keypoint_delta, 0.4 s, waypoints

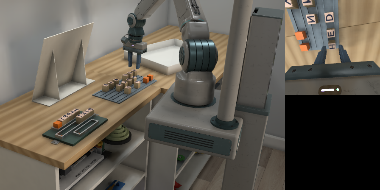R -7 641 1818, 0 100 0, -86 0 51, 34. Base. Camera 1505, 2 40 92, 100 -5 0

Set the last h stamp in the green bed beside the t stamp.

R501530498499499500500499501 B500500500
